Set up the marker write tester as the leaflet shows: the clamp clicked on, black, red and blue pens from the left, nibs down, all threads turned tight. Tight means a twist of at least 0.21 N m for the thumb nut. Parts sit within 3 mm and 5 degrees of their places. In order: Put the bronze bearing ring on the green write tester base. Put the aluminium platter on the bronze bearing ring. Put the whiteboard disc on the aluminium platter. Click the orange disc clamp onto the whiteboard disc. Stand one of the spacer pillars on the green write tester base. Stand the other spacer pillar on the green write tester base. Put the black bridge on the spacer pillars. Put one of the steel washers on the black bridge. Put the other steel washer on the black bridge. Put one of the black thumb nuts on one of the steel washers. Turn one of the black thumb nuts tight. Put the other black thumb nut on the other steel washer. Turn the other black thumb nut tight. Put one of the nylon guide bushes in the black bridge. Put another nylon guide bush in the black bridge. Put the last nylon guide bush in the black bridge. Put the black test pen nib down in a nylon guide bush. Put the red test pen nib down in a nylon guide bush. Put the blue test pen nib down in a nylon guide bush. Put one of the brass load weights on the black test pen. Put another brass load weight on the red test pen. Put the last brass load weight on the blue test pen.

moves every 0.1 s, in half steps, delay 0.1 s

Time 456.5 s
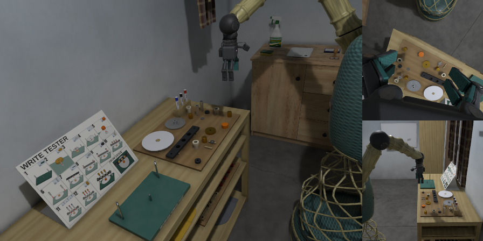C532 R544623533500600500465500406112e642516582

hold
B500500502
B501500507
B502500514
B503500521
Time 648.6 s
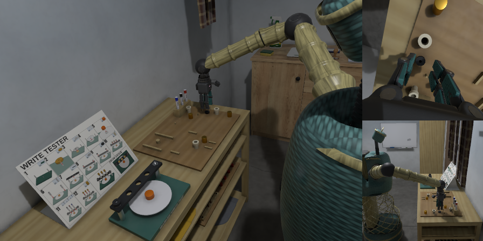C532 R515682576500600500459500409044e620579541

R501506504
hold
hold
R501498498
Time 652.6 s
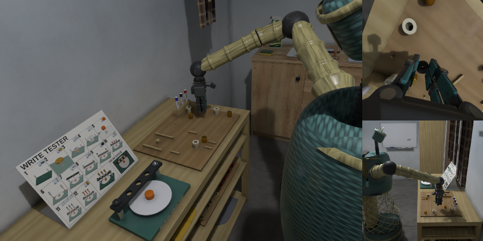C532 R505678558500600500489500401025e615575539

R464478431498462499500e477486494
R465482435498462499500e474488495
R467486436498462499500e474490495
R467484436500462500500e475490493
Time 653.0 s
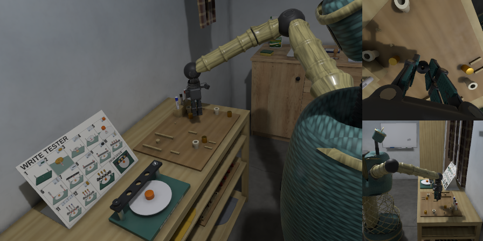C532 R498674544500600500518500402025e609572538

R469486438500462500500
R468486440499462502500
R469486438498462501500
R471488439500462500500
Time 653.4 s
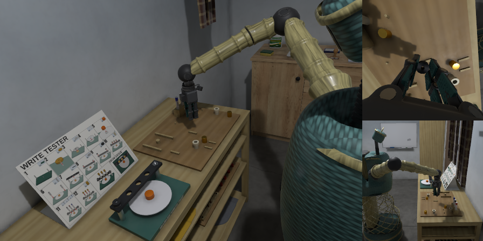C532 R492672532500600500542500409025e604570537

R470488440500462500500e468498496
R470488440500462500500
R472490443500462500500
R470490440498462499500
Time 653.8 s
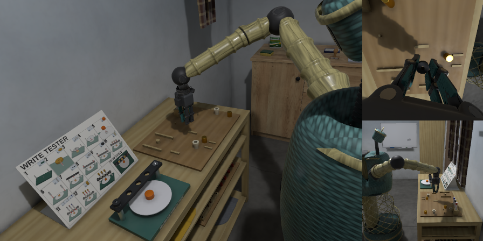C532 R485669519500600500566500425025e597568535

R470488440498462499500e467498493
R470488440500464500500e467498493
R470490440499462502500
R470492440500462500500
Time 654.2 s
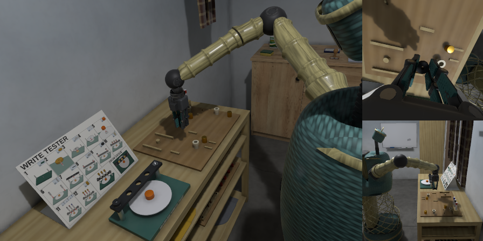C532 R478667505500600500586500450025e587567532

R470490440500462500500
R471490439500462500500e462500488
R469490438498462501500
R469492438498464499500
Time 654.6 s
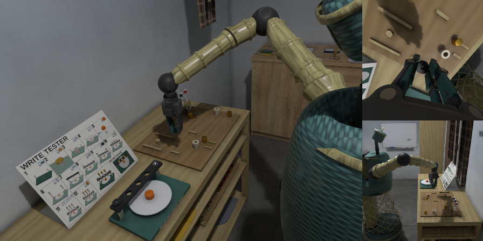C532 R472665492500600500597500477025e578566529

R467492436500464500500
R466492433499462502500e457502484
R468492434499462502500e455506484
R468494434500462500500e450504479
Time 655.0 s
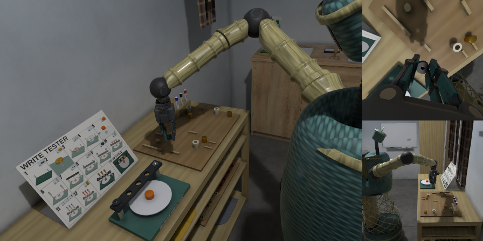C532 R465663478500600500600500505025e568565525

R464496431500462500500
R462496426500464500500
R465496429500466500500
R469498438498470499500e452508477
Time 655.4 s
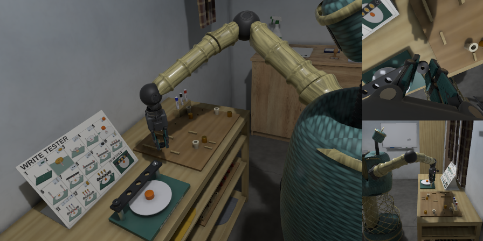C532 R457662463501600501595499532025e555565518

R473500445498474501500e459514483
R477502453499480502500e465508483
R482504460499486502500
R485504469500492500500
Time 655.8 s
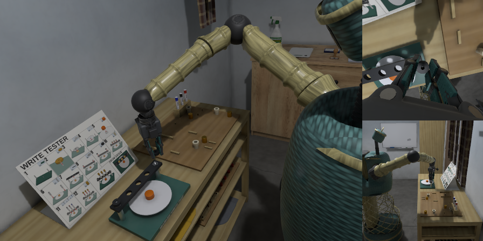C532 R452663453500600500589500545025e549566515

R491504481
R494504490
R497504495
hold
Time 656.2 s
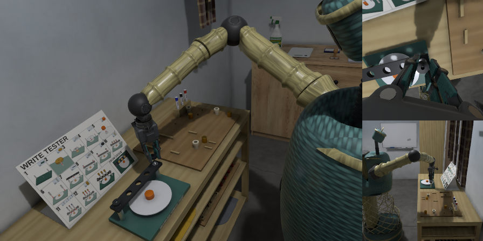C532 R450664449501600500588499547025e545567512

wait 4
R502500501
hold
hold
hold
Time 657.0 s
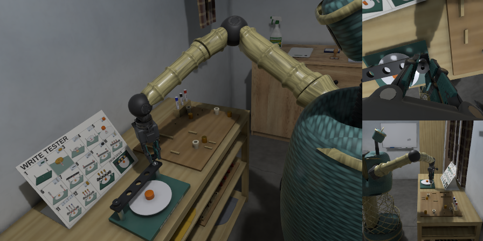C532 R451664449501600500588500547025e545567512

R500502500
R502506499
R503508497
R501510498
R500510500
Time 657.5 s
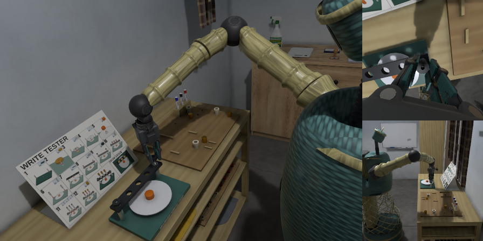C532 R451665449501600500588499547025e544567512

R500510500
R501508498
R501508498
R500510500
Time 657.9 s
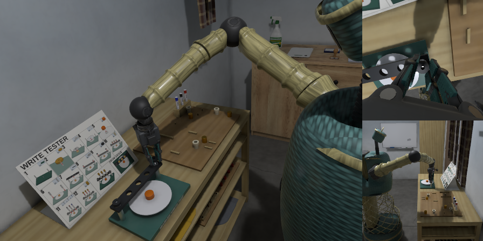C532 R451667449501600500588499547025e544568512

R500510500
R500506500
R500502500
hold
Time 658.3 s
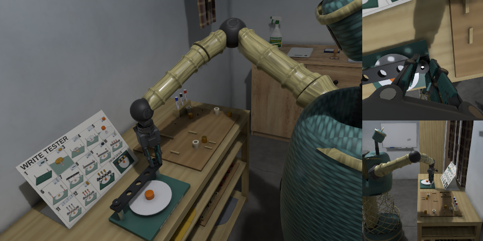C532 R451669449501600500588499547025e544568512

hold
R500500500500522500505e502500501
R500500500500548500500
R500500500500574500500e500476485
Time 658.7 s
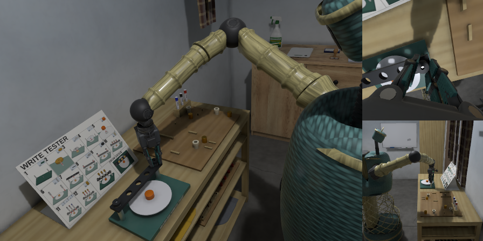C532 R451669449501600500595500532025e544568511

R500500500500594500500
R500500500500604500500e497458470
R500500500500606500500e498458468
R500500500500606500500e497458464
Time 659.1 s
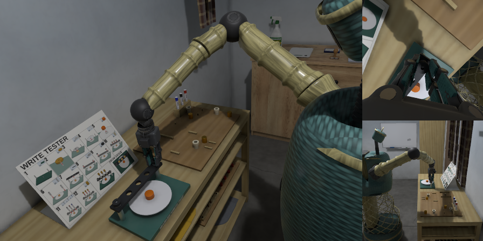C532 R451669449500600499591500459025e543559506

R501500498500606500500
R501500498501606498500e493454457
R499500498501604498500
R499500498501606498500e493454448
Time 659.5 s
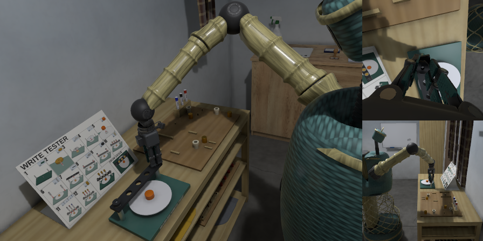C532 R451669449500600499534499406025e542549496

R499500498500606500500
R499500498500604500500e490456442
R499502498500606500500
R499502498500604500500e489458431
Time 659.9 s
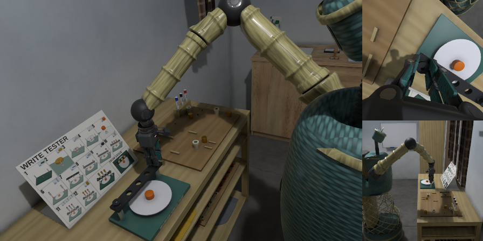C532 R451669449499600500457499410025e541539484

R499502498500604500500
R499502496500606500500e487462424
R499502496500606500500
R499502496498604499500
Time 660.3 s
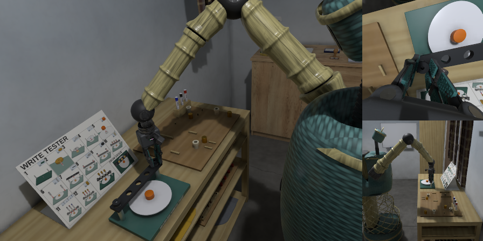C532 R451669450499600500409500459025e539533472

R499502496500604500500e484476417
R499502496501606498500
R499502496500602500500
R499502496500578500500
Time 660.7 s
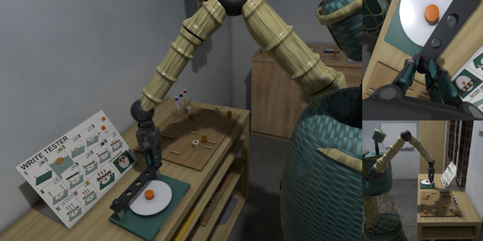C532 R451669450500600500410500544025e536526450

R499502496500550500500
R499502496500524500500
hold
hold
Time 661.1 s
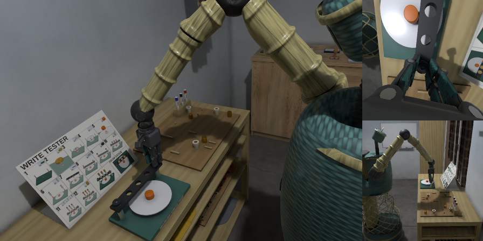C532 R451669450500600501423499564025e534525443

R500500500500500500500
hold
hold
hold
R499500496500476500510
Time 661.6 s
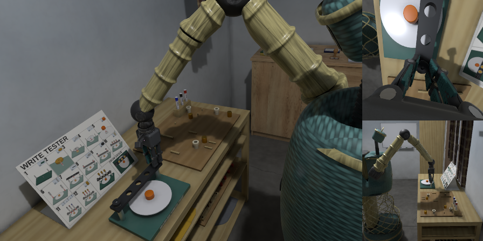C532 R451669450500600501424499564025e534525443

R499502496500450500500
R499502496500424500500e510512565
R501500498500404500500
R499500502500396500500
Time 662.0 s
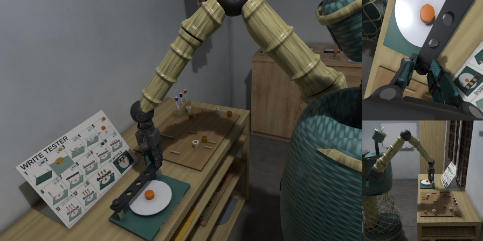C532 R451669449500600501401500517035e536527455

R500500500500394500500e515528587
R500498500500396500500
R499500502500396500500e513536584
R500500500500394500500
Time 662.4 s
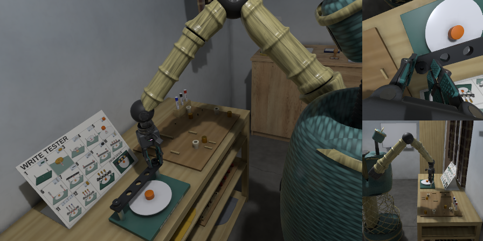C532 R451669449500600500414500449035e539532468

R500500500500394500500e511542577
R500500500500396500500
R500500500500396500500e509548569
R500500500500394500500
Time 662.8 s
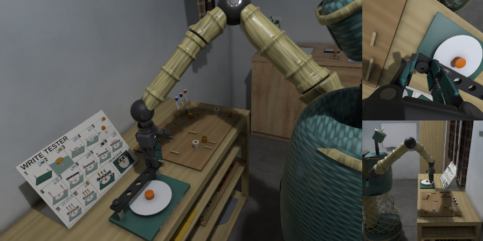C532 R451669449500600500486500401035e541543489

R500500500500394500500e507550560
R500500500500396500500
R502502501500394500500e506548549
R502500501500394500500
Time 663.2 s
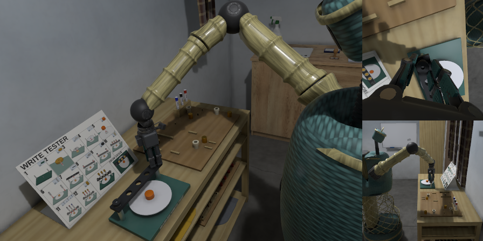C532 R451669449500600500553500415035e542551498

R500500500500394500500e504546540
R498500499500394500500
R500502500500394500500e503546534
R500500500500394500500
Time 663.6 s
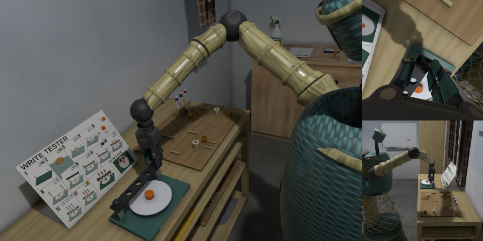C532 R451669449501600500598499479035e543561506

R502500501500394500500e501542527
R501500498499394502500
R501502498499396502500e502538523
R500500500500396500500
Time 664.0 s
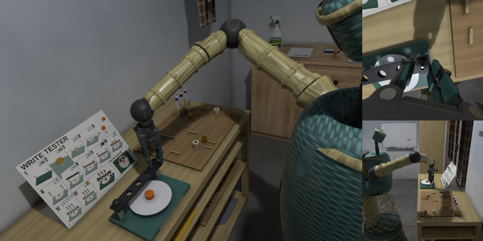C532 R451669449500600500577500563035e544571514

R500500500500398500500e501534519
R500500500500422500500
R500500500500450500500
R500500500500476500500
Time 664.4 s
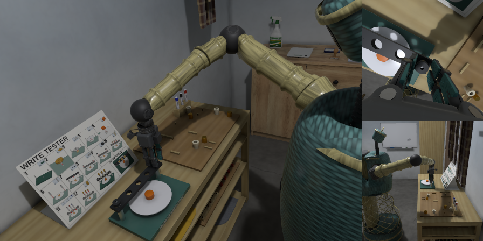C532 R451670449500600500529500596035e544577517

R501500498500492500500
hold
hold
R500498500500522500487e500500500
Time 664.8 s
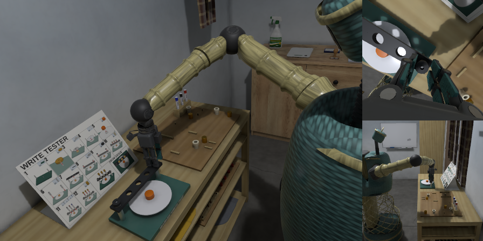C532 R451670449501600500525500597035e544577517

R500498500500548500500
R498500499500574500500e497478487
R500500500502594501500e498470483
R500500500502604501493
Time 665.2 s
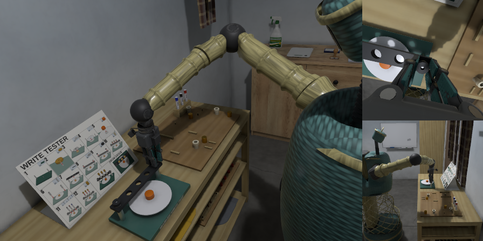C532 R451670449500600500563500578026e544574515

R500500500501606498500e497464479
R500500500500606500500
R500500500500606500500e498462475
R500500500501606498500
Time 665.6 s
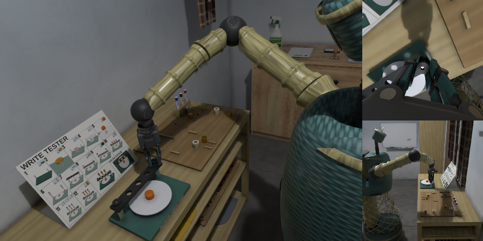C532 R451670449500600499600500499026e544565510

R500500500501604498500e496460468
R500500500501606498500
R498500499500606500500e495456464
R498500499500604500500
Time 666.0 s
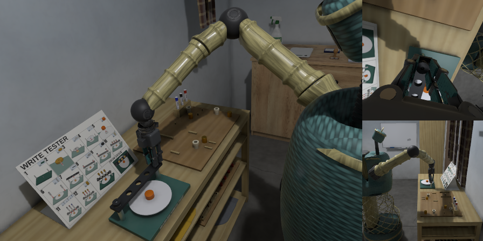C532 R451670449500600499570500428026e543555502

R498500499501604498500e493456455
R498500499501606498500
R499500498500606500500e493454447
R499500498500604500500
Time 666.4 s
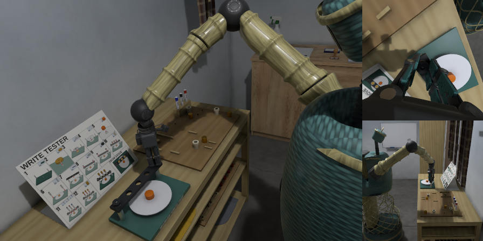C532 R451670449500600500498500400026e542546492

R499500498500604500500e490454437
R499500498500606500500
R499500498500606500500e488458427
R499500498500604500500
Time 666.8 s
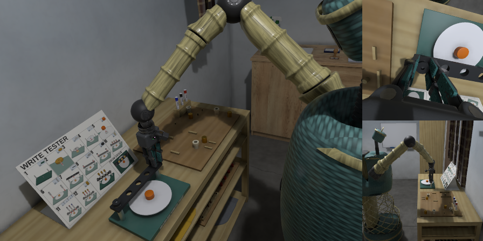C532 R451670450500600500434500425026e540538481

R499500498500604500500e487464422
R499500496500604500500
R499500496500606500500e485472415
R499500496501606498500
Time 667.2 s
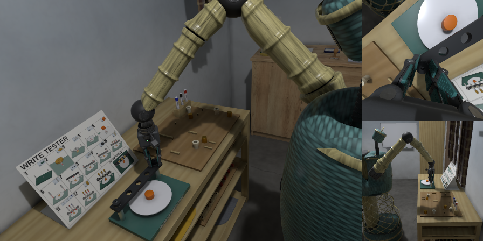C532 R451670450499600500400500504026e537529460

R499500496501600498500
R499500496500576500500e486488436
R499500496500550500500
R499500496500526500500
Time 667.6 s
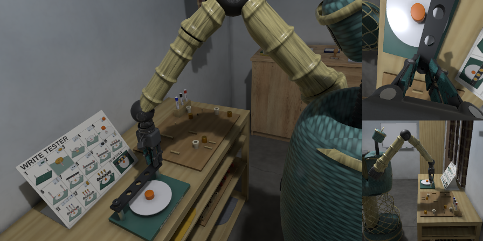C532 R451670450500600500417500556026e535526448

hold
hold
R500500500500500500500
hold
hold
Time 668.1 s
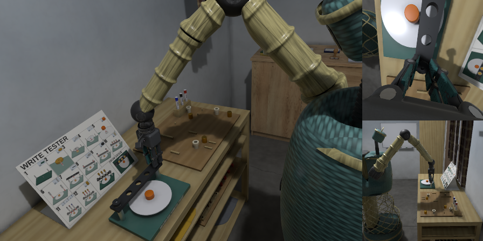C532 R451670450500600500422500562026e534525445

hold
R499500498500476500510
R499500496500450500509
R499500496500424500500e510512563
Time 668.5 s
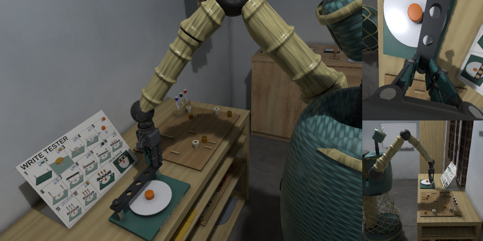C532 R451670450500600500415500553029e535526446

R501500498500404500500
R499500502500394500500
R499500502500394500500e514530588
R500500500500394500500
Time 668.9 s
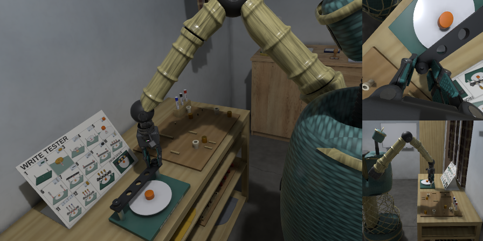C532 R451670449500600500403500474035e538531466

R500500500500394500500e514538582
R500500500500396500500
R500500500500396500500e511544575
R500500500500394500500
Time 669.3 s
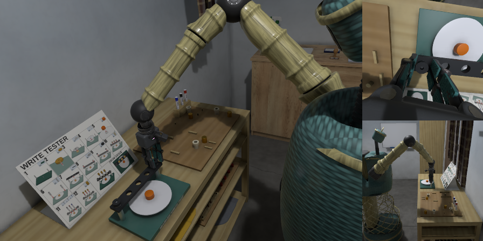C532 R451670449500600500443500418035e540537479

R502500501500394500500e509546567
R500500500500394500500
R500500500500394500500e508550558
R500500500500396500500
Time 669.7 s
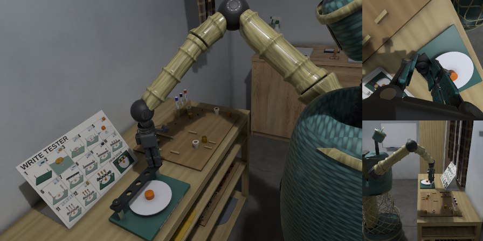C532 R451670449500600500519500402035e542547493

R500500500500394500500e506548547
R500500500500396500500
R500502500500396500500e504546538
R501500498500394500500
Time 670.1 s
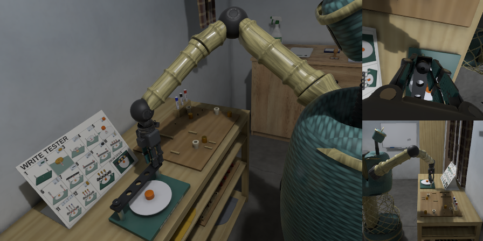C532 R451670449500600500584500445035e543557504

R500500500500394500500e503544534
R501500498500394500500
R500502500500394500500e503540528
R500500500500394500500
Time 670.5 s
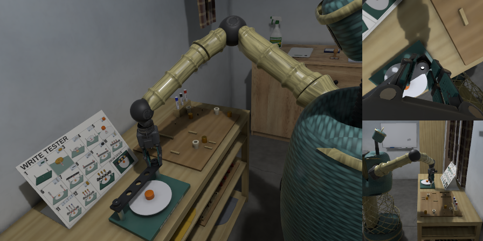C532 R451670449501600500595499532035e543568512

R500500500500394500500e502538523
R500500500500396500500
R501502498500400500500e501534519
R501500498499420502500
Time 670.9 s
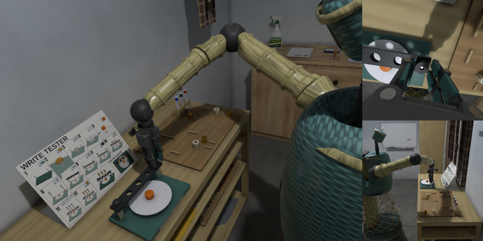C532 R451670449500600500545500589035e544576516

R500500500500448500500
R500498500500476500500
hold
R500500500500500500500
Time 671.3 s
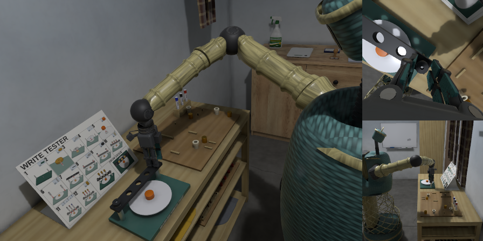C532 R451670449500600500523500597035e544577517

hold
R500500500500504500487
R501500498500522500500
R501500498500546500500e498492493
R499500502500574500500
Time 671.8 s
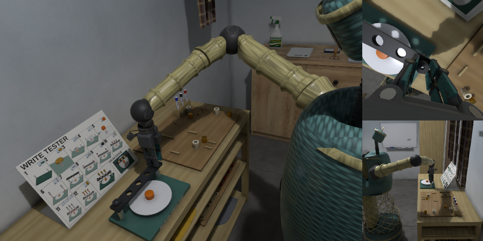C532 R451670449500600500539500592027e544576516

R499500502500596500500e500472485
R500500500500604500493
R500500500500606500504e497466479
R500500500501606498500
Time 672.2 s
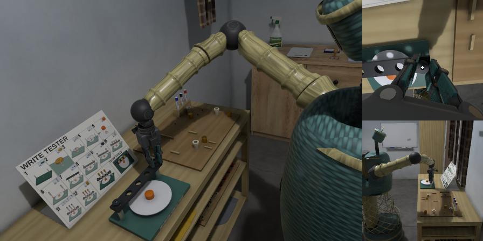C532 R451670449500600499591500541026e544570513

R500500500501606498500e498464477
R500500500501606498500
R500500500501606498500e496460470
R500500500502606499500
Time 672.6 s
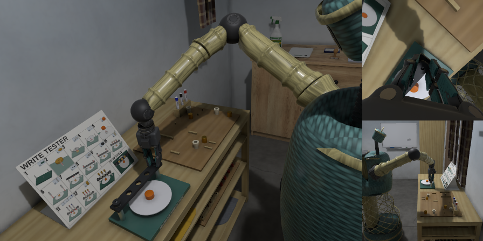C532 R451670449500600499593500463026e543561507

R500500500502606499500e496454462
R500500500501606498500
R500500500500606500500e495456457
R498500499500606500500
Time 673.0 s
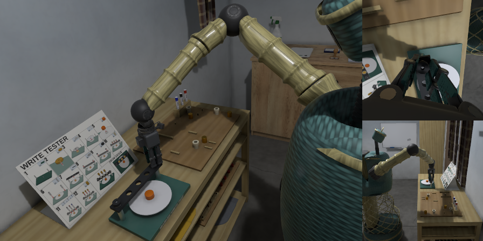C532 R451670449500600499548500412026e543554501

R498500499501606498500e491454446
R499500498500606500500
R499500498500606500500e491452440
R499500498500606500500
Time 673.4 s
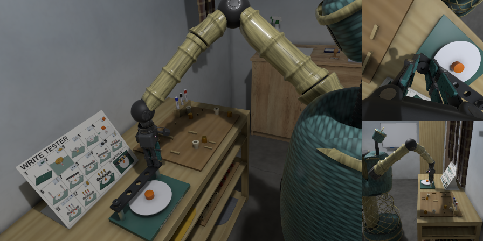C532 R451670449500600500470500405026e541544490

R499500498500606500500e490456429
R499500498500606500500
R499500498500606500500e487464422
R499500496500604500500
